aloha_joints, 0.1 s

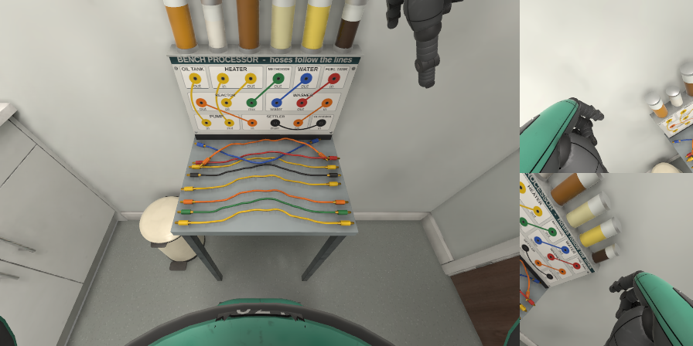R joints 124 56 -86 134 70 -105 59, 402 -191 451, 18 -40 -90, 98 6 16, 72, tips 15 -12 123, 15 105 124, 6 44 74, -10 40 66, -21 39 60. L joints 130 24 -47 39 54 -115 6, 509 295 722, 0 0 -100, -100 0 0, 71, tips 15 12 123, 15 -104 124, 6 -44 74, -10 -41 66, -22 -39 60. Torso joints 312. Base. Head 0 50. Camera 103 0 579, 60 0 -80, 0 -100 0
[2.272, 0.420, -0.812, 0.678, 0.939, -2.012, 0.111, 0.74, 0.015, 0.012, 0.123, 0.015, -0.104, 0.124, 0.006, -0.044, 0.074, -0.010, -0.041, 0.066, -0.022, -0.039, 0.060, 2.159, 0.978, -1.498, 2.332, 1.224, -1.827, 1.032, 0.75, 0.015, -0.012, 0.123, 0.015, 0.105, 0.124, 0.006, 0.044, 0.074, -0.010, 0.040, 0.066, -0.021, 0.039, 0.060, 0.312, 0.000, 0.000, 0.000, 0.002, 0.873]

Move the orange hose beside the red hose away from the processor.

[2.272, 0.420, -0.813, 0.677, 0.938, -2.011, 0.110, 0.74, 0.015, 0.012, 0.123, 0.015, -0.106, 0.124, 0.006, -0.044, 0.074, -0.010, -0.041, 0.066, -0.021, -0.039, 0.060, 2.164, 0.984, -1.512, 2.353, 1.280, -1.893, 1.074, 0.75, 0.015, -0.012, 0.123, 0.015, 0.106, 0.124, 0.006, 0.044, 0.074, -0.010, 0.040, 0.067, -0.021, 0.039, 0.060, 0.312, 0.000, 0.000, 0.000, 0.002, 0.872]
